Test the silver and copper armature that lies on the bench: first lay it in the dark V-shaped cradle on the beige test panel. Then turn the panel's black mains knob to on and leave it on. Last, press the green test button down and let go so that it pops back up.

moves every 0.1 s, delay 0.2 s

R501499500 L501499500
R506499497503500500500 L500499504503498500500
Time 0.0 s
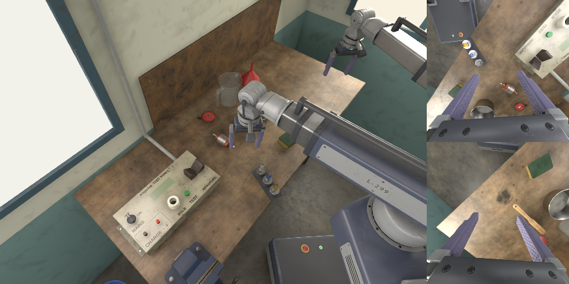C555 R630687467500600500400500493080e639624444 L525687372500600500400500493080e545624356

R514499494508499501500 L498498511507494501500
R523497489513498501500 L496497518510491501500
R529495487516498501500 L495496523513488502500
R532492486518498501500 L494494526515487503500
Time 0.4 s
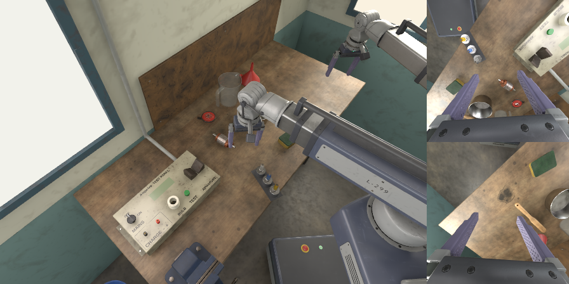C555 R633687466499600507400500492080e642624440 L524687375499600506401500488080e544624355

R533490485519498501500 L494492527515487504500
R533487485519497502500 L494490527515487504500
R533484485518497502500 L494488527515487505500
R534482485519498502500 L493487527515486505500
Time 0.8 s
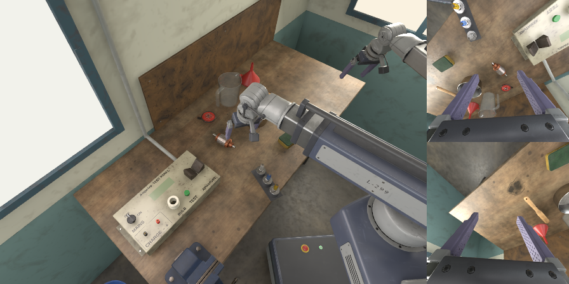C555 R646684460497595531401500489080e655624420 L522685386492597525404500471080e546624354

R533479485519498502500 L494485527514486506500
R532478486518498502500 L494484526514487507500
R531477487517498502500 L494482526514487508500
R527479488516498502500 L494481526514487509500
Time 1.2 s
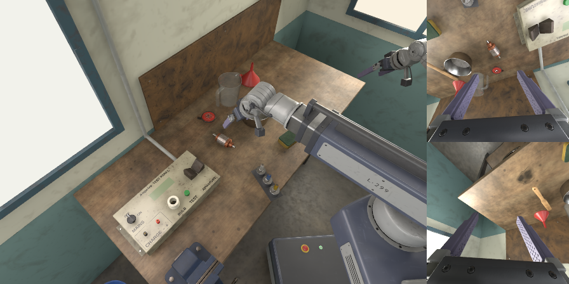C555 R661675454491582557401500485080e673624394 L518679398476588542413500451080e552624354

R521481490513499502500 L494479527513487509500
R513487494508499501500 L494477527512487510500
R506494498 L493476526512487510500
L494475526511487510500
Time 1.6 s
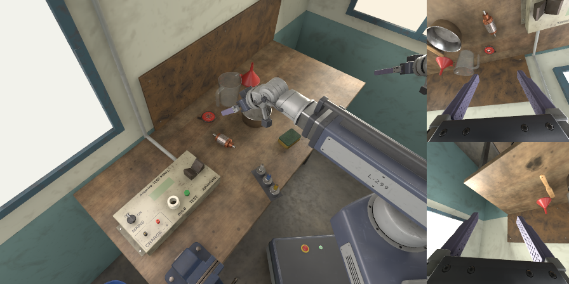C555 R670668450488570571401500483080e682624381 L515671409457575550424500435080e559624358

L494475525511487510500
L496477523509489510500
L497480518508491508500
L498486511505494506500
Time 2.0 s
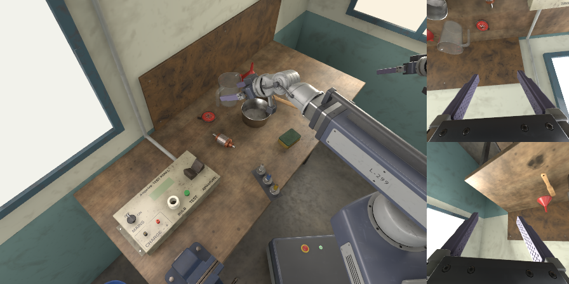C555 R670668450488570571401500483080e682624381 L513663418440562551435500424080e564624364

hold
L500498501
hold
hold
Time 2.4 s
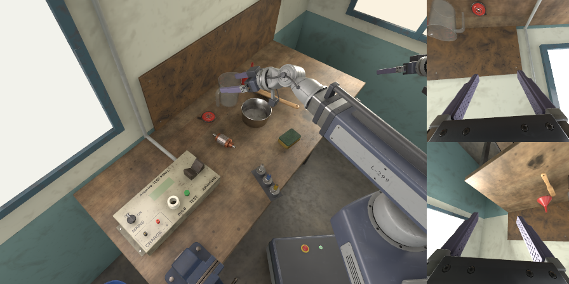C555 R670668450488570571401500483080e682624381 L512658422433555550440500420080e567624369

hold
R501502500e500503499 L500502500e500503499
R501506500e500507499 L500505500e500507500
R500510500e500511499 L500510500e500511500
R500514500e500515499 L501514500e500515500
R500518500e500519499 L501518500e500519500
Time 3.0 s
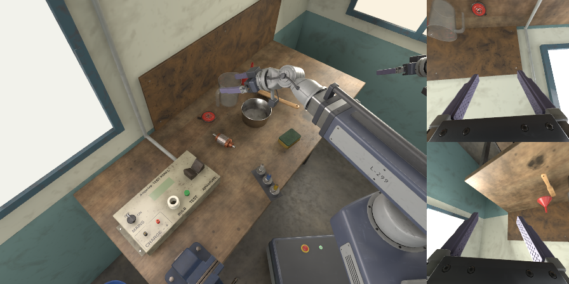C555 R670669450488570571401500483080e682626381 L512660422433555550440500420080e567626369

R501522500e500521500 L501522500e500521500
R501525500e500523501 L500525500e499523501
R501528500e499524503 L500528500e498524501
R500529500e499523503 L500528500e498523501
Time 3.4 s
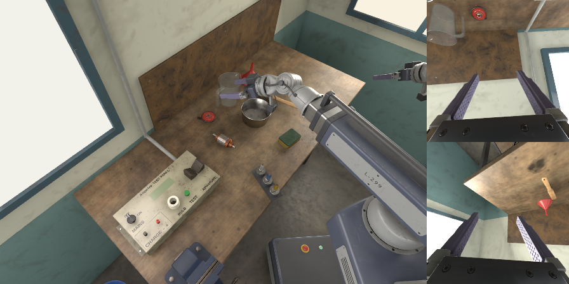C555 R670676450488570571401500483080e682632381 L512667422433555550440500420080e567632369

R500528500e499523502 L501527500e499523501
R500526500e499523500 L501525499e500523500
R501526500e500523500 L501526499e500523500
R501526500e500523500 L500526500e499523500
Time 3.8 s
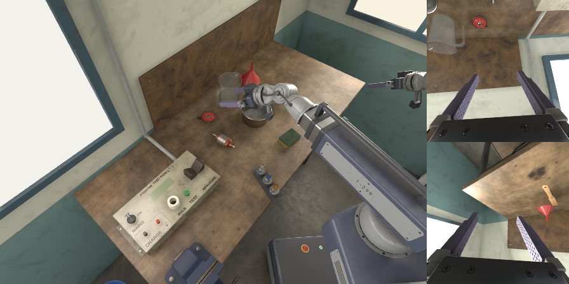C555 R670687450488571569401500483080e682642382 L512678422433556549440500420080e567642370

R500526500e500523500 L500525500e499523501
R500525500e499523500 L500525500e500523500
R500526500e500523500 L501525500e500523500
R501526500e500523500 L501526500e500523501
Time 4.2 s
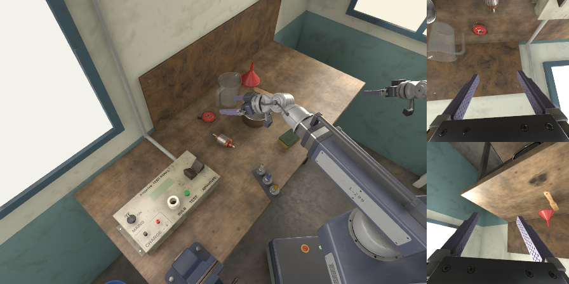C555 R670697450488571569401500483080e682652382 L512688422433556549440500420080e567652370

R501526500e500523500 L501526500e500523501
R501526500e500523500 L500526500e499523501
R500526500e499523500 L500526500e499523501
R500526500e499523500 L500526500e499523500
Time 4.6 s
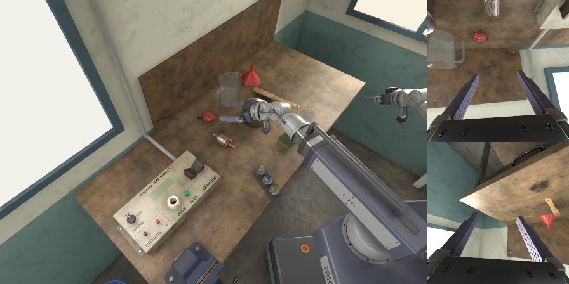C555 R670707450488571570401500483080e682662382 L512698422433556549440500420080e567662370

R500526500e499524500 L500526500e500524500
R500526500e500523500 L500525500e500523500
R500525499e500523500 L501524500e500523500
R501526499e500524500 L501526500e500524500
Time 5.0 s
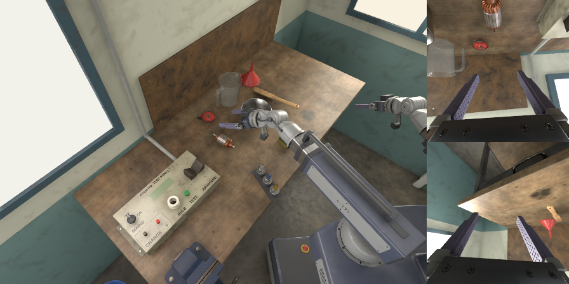C555 R670717450488571570401500483080e682672382 L512708422434556549440500420080e567672370

R501527500e500523501 L501526500e500523501
R501527500e500524501 L500526500e499524501
R500525500e499523500 L500525500e500523500
R500525500e500523500 L500524500e500523500
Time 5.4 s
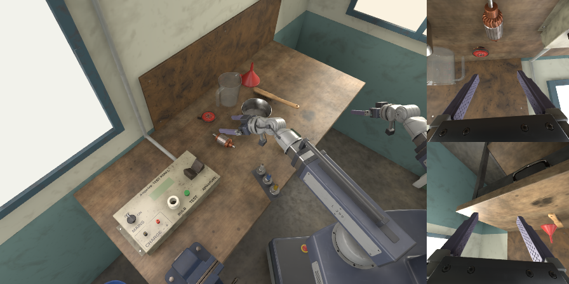C555 R670727450488571569401500483080e682682382 L512718422434556549440500420080e567682370

R500525500e499523501 L501525500e500523500
R500526500e500523501 L501525500e500523500
R501524500e500524499 L500524500e500524500
R501521500e500523498 L500520500e501523499
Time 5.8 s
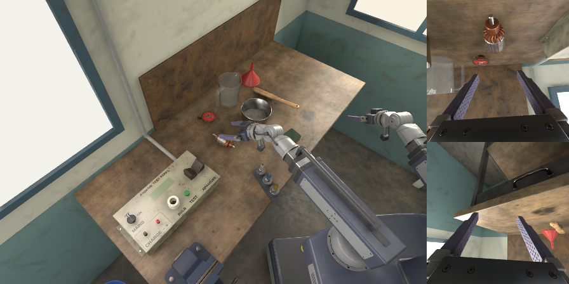C555 R670738450488571570401500483080e682695382 L512729422433556549440500420080e567695370

R501517500e500520497 L500516500e501520499
R500512500e500514499 L501511500e501514499
R500506500e499507499 L501506500e500507500
hold
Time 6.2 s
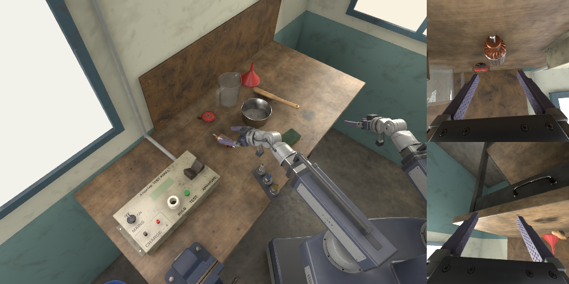C555 R670746450488570571401500483080e682702381 L512736422433555550440500420080e567702369

hold
hold
hold
L498505501498500497488
L496511503496500495500
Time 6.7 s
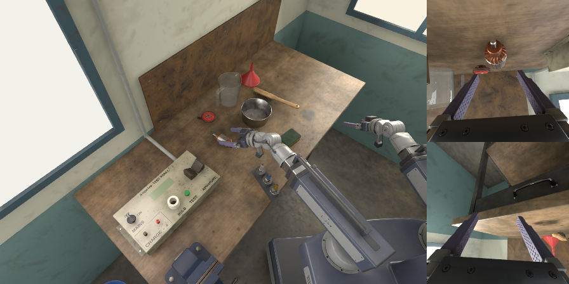C555 R670747450488570571401500483080e682704381 L512738422433555550440500420080e567704369

L495515504495500493500
L495517504494500492500
L495516504494500492500
L496513504495500493500
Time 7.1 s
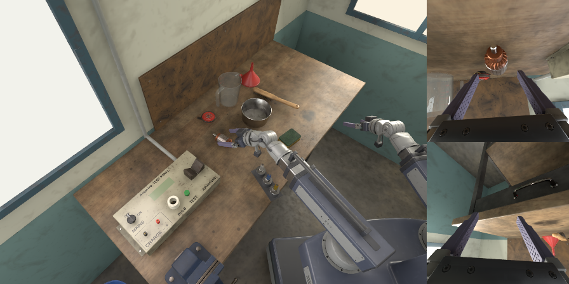C555 R670747450488570571401500483080e682704381 L510743423438563546440500420072e563704373

L497510503496499495500
L498506502497499496500
L499503501
hold
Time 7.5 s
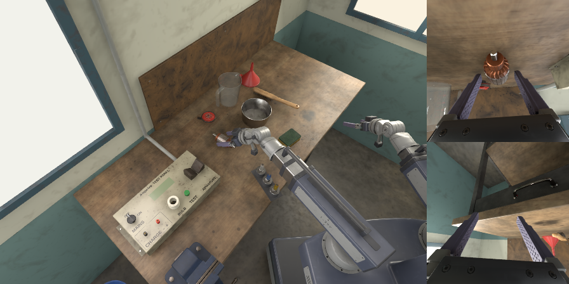C555 R670747450488570571401500483080e682704381 L509748424443570542441500419068e559704377

hold
L501499500500500500460
L501499500500500500460
L500499500500500500460
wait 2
L501499500500500500460
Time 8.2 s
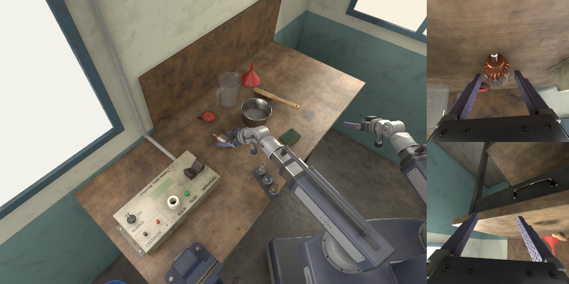C555 R670747450488570571401500483080e682704381 L509748424444571542441500419067e558704378

L501499500500500500460
L501499500500500500490
L501499500500500500490
L501499500500500500490
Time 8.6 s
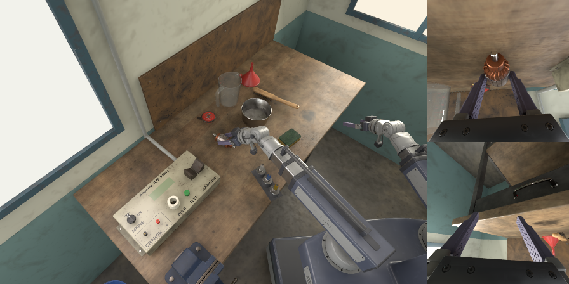C555 R670747450488570571401500483080e682704381 L509748424444571541441500419046e558704378

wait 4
R500497500 L501497500
R500491500e500492499 L500491500e500492499
R501482500e500484499 L500482499e500484499
R501474499e500478498 L500473499e501478498
R501469499e500476496 L501467499e504476496
R500469500e500476497 L501467500e504476497
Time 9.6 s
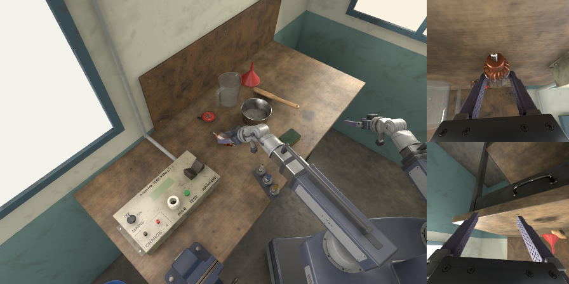C555 R670743450488570571401500483080e682700381 L508744424444572541441500419046e558700378

R501471500e500477498 L501470500e502477498
R501474500e500477500 L501473500e500477500
R501480500e499478503 L501480499e498478501
L501488499
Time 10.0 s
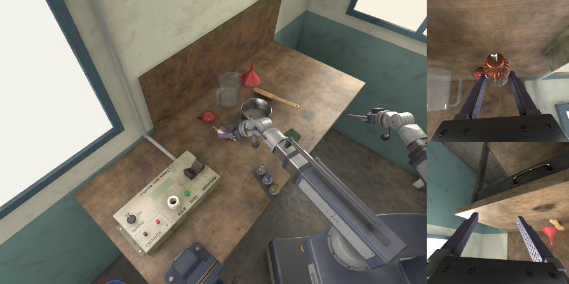C555 R670732450488568572401500483080e682690380 L509733425443570542441500419046e558690377

hold
hold
hold
hold
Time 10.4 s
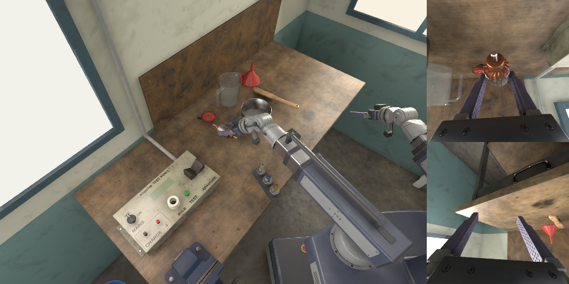C555 R670728450488570571401500483080e682684381 L509730424444572541441500419046e558684378

L494490490503501504500
L487483478506501508500
L479480465507502509500
L474482458506502508500
L469487454504502506500
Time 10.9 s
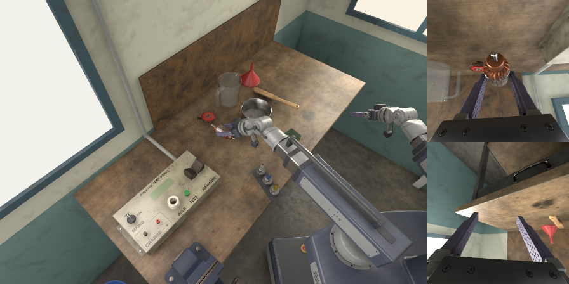C555 R670728450488570571401500483080e682685381 L505726419440565546440500420046e557685368

L468491454503502504500
L468494453502502502500
L469496453501502501500
L470498455499502501500
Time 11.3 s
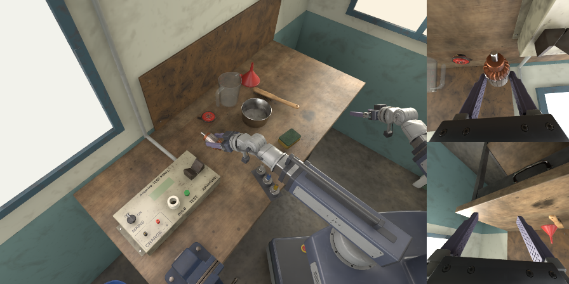C555 R670728450488570571401500483080e682685381 L494722403437559551437500422046e552685354

L472499459499502500500
L477500466499502500500
L483500475
L492499486
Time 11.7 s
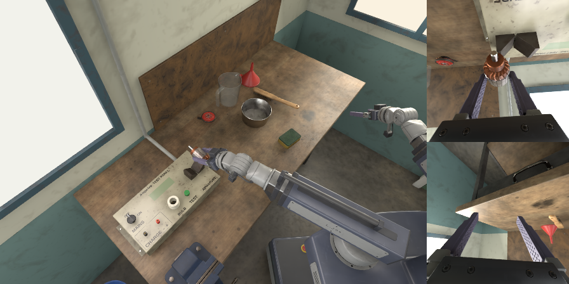C555 R670728450488570571401500483080e682685381 L482721384438558553435500424046e542685338

L498499495
L501499500500500500500
hold
hold
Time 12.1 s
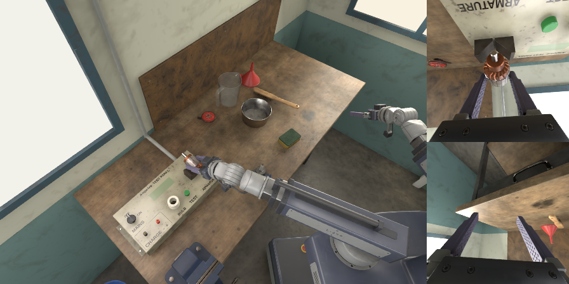C555 R670728450488570571401500483080e682685381 L477722377439559553434500425046e538685333

hold
L502498500
hold
L502498500
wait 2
L501503500498500498500
L501507500496500496500
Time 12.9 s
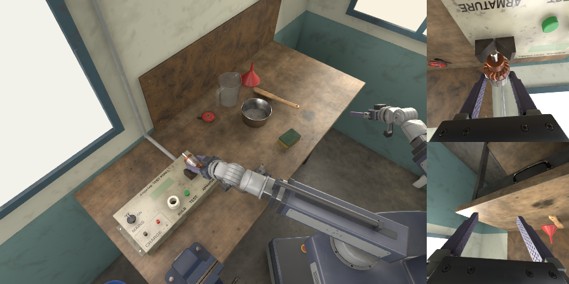C555 R670728450488570571401500483080e682685381 L478722377439559553434500425046e538685333

L501510501495500495500
L501511501495500494500
L501510501495500495500
L501508500496500496500
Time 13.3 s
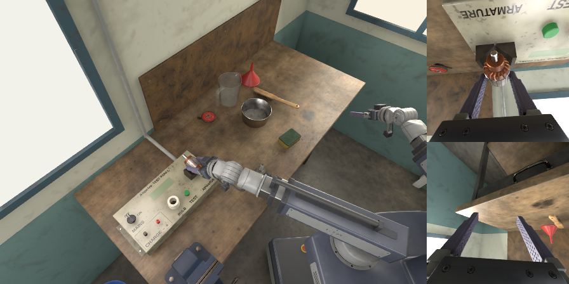C555 R670728450488570571401500483080e682685381 L478725378443565550434500425046e537685335

L501506500497500497500
L501504500498500497516
L501502500
hold
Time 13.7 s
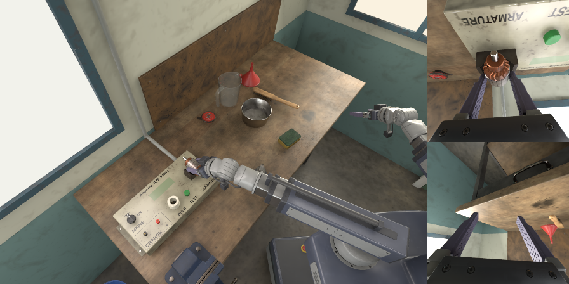C555 R670728450488570571401500483080e682685381 L477729378447571547434500425046e534685337

hold
hold
hold
hold
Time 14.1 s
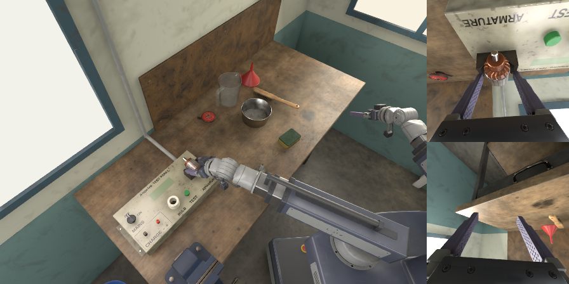C555 R670728450488570571401500483080e682685381 L478729378448571546434500425062e533685338

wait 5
L500492500503499504500
L499484499506497508500
L496478494508493510500
L490477489508488510500
L480481481506484508500
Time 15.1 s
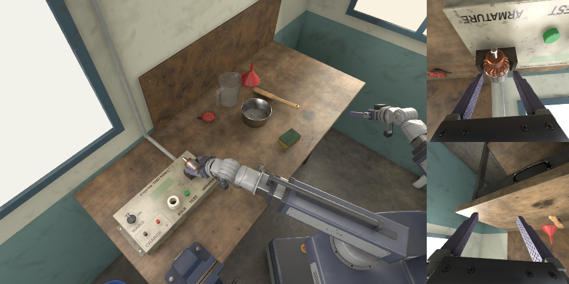C555 R670728450488570571401500483080e682685381 L477727378443567548435500424062e535685336

L473487475504482506492
L469493472502480503500
L471498473500479501500
L472502474499479499500
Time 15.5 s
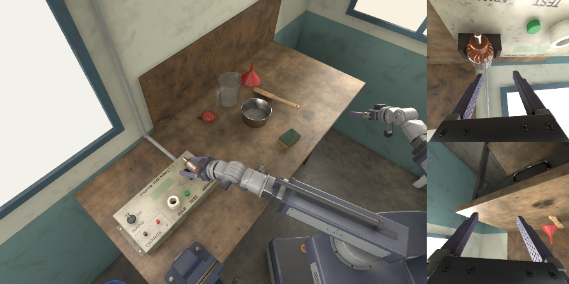C555 R670728450488570571401500483080e682685381 L470720370427556540452500412062e538685334

L473503475499479498500
L475504476500480497500
L476504476500479497500
L476504477499479497500
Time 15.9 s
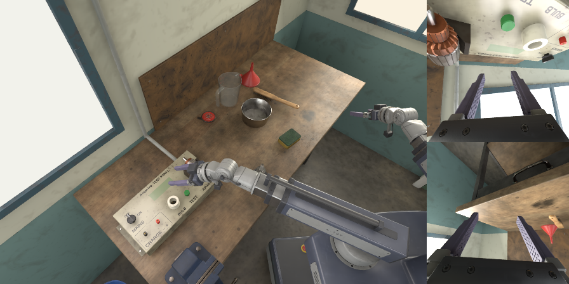C555 R670728450488570571401500483080e682685381 L457720358419557515482500402054e529685338

L476504478499479497500
L476504478500480497500
L476504477501480497500
L476504476501479497500
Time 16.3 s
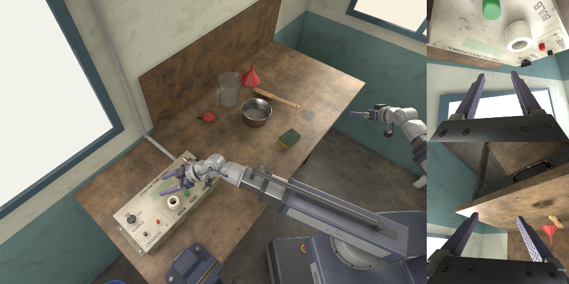C555 R670728450488570571401500483080e682685381 L448722350420560494508500400054e521685343

L476504476501479497500
L475503475500480498500
L473503474500480498500
L472504474501480497500
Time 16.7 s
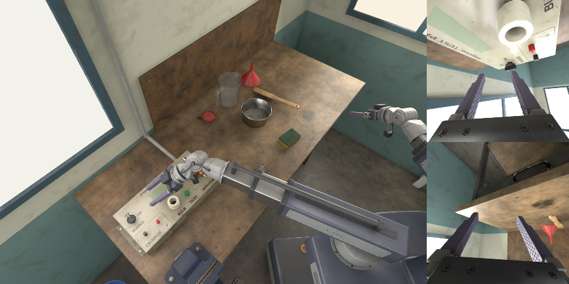C555 R670728450488570571401500483080e682685381 L438724340428563472536501407054e507685347

L472507474503480496500
L477512477505482494500
L482516482507484492500
L490518489509488490500
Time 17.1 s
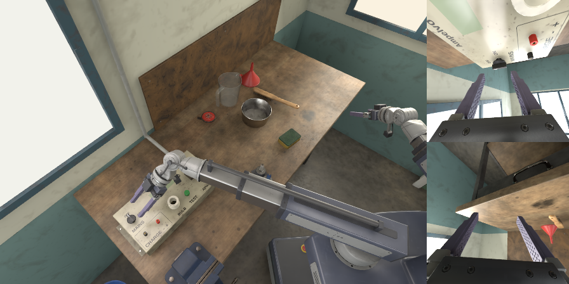C555 R670728450488570571401500483080e682685381 L427727329441567455561500420054e487685348

L496517495509492491500
L500513499508496492500
L501509500506498495500
L501504500503500497500
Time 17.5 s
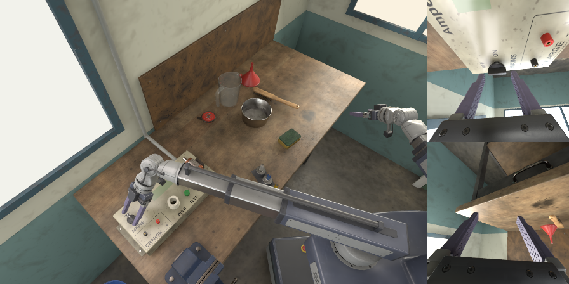C555 R670728450488570571401500483080e682685381 L422734323458579454574500433054e472685344

L501501500501500499500
L501499501
L501499501500500500460
L501498501500500500460
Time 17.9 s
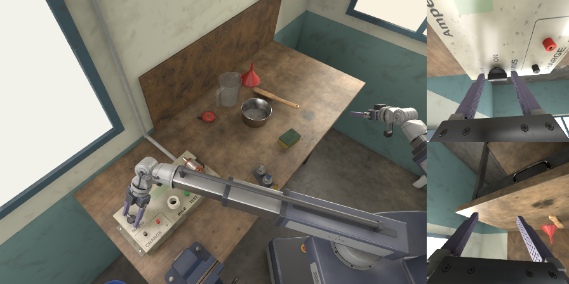C555 R670728450488570571401500483080e682685381 L422737323463583458575500434054e469685342

L501498500500500500460
hold
hold
L501498500500500500460
L502498500500500500462
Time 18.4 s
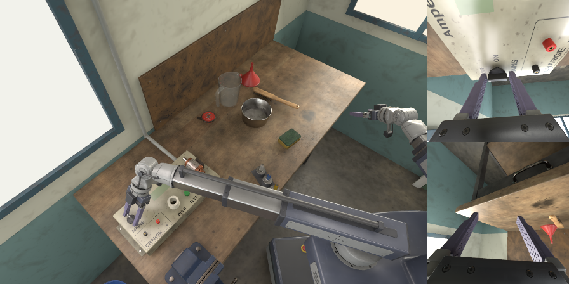C555 R670728450488570571401500483080e682685381 L422737323463583458575500434040e469685342

hold
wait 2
L501498500500507500500
L501498501500515500500
L500498501500520500500
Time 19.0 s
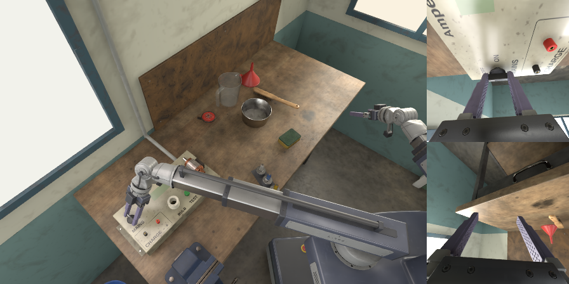C555 R670728450488570571401500483080e682685381 L422737323463583458575500434038e469685342

L500498501500521500500
L500498501500521500500
L500498501500521500500
L501498501500520501500
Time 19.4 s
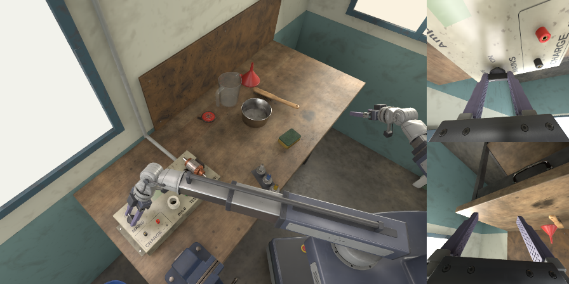C555 R670728450488570571401500483080e682685381 L421737324453583470554500416038e474685337

L501498501500520501500
L501498501500520501500
L501498501500521501500
L501498501500520501500
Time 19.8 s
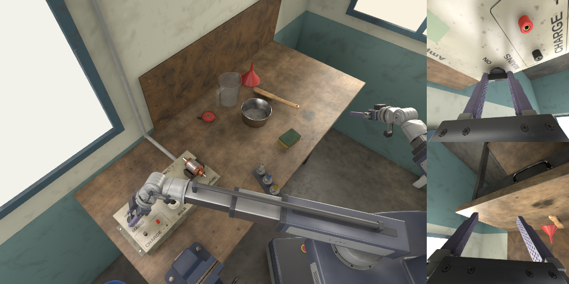C555 R670728450488570571401500483080e682685381 L421737324447583484528500404038e479685329

L501498501500520501500
L501498501500520501500
L501498501500520501500
L501498501501520500500
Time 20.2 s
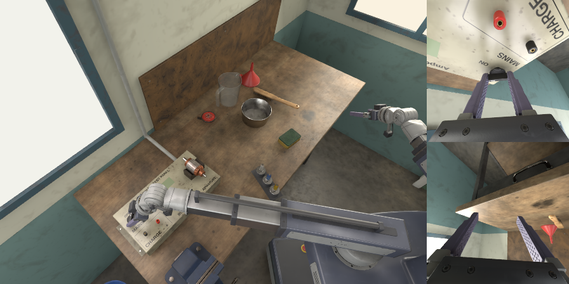C555 R670728450488570571401500483080e682685381 L421737324444583500499500400038e481685321

L501498501501520500500
L501498501501520500500
L501498501501520500500
L501498501501521500500
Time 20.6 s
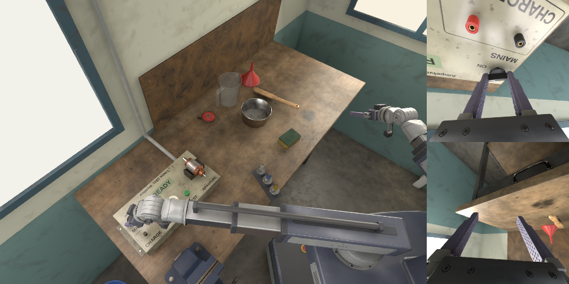C555 R670728450488570571401500483080e682685381 L421737325447583516470500404038e480685313

L501498501501520500500
L501498501501518500500
L501498501501515500500
L501498501501511500500
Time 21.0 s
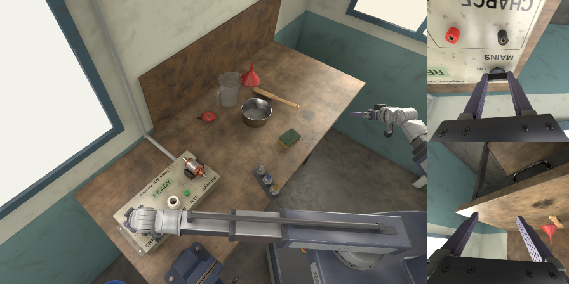C555 R670728450488570571401500483080e682685381 L421737325454583531445500417038e476685306

L501498500501507500515
hold
hold
hold
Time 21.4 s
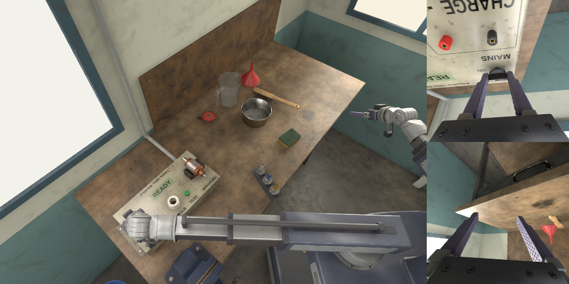C555 R670728450488570571401500483080e682685381 L421737325458583537434500425038e473685302

L501498500
L501499501500501500500
hold
hold
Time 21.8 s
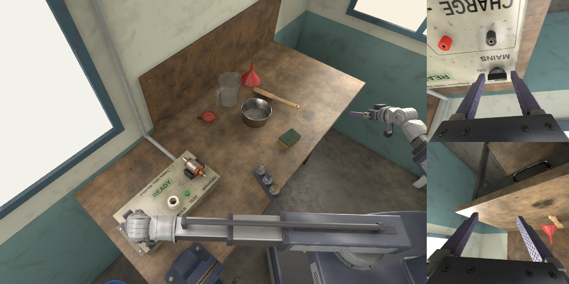C555 R670728450488570571401500483080e682685381 L421737325458583537433500425053e473685301

hold
hold
L501492500504500504500
L502486500507500507500
L508479502510500511500
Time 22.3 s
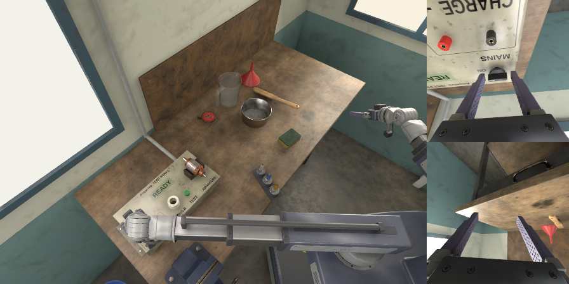C555 R670728450488570571401500483080e682685381 L421737325458583538433500426053e472685302

L515474507511500512460
L529477514510500511460
L542483520507500507460
L549490525503500504500
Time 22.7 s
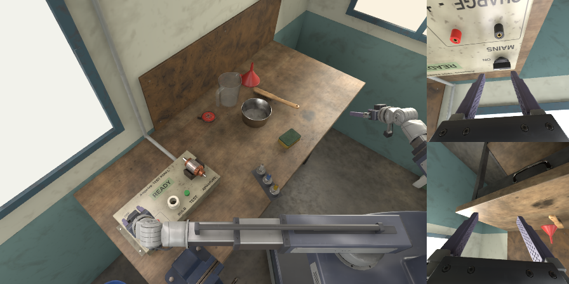C555 R670728450488570571401500483080e682685381 L427728328446568549433500426053e486685298

L552495526501500502460
L551498527500500500460
L550499526
L551501526500500499500
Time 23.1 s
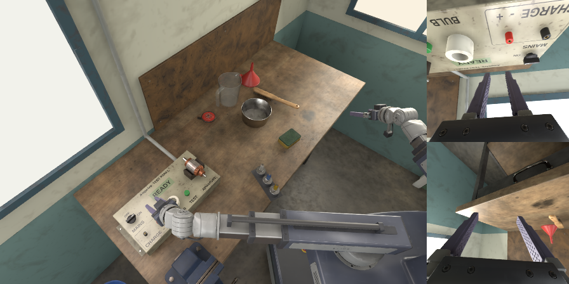C555 R670728450488570571401500483080e682685381 L445725337443565551433500426026e503685303

L550503526499500498500
L543510522496500495500
L533516518493500492500
L519516511492500492500
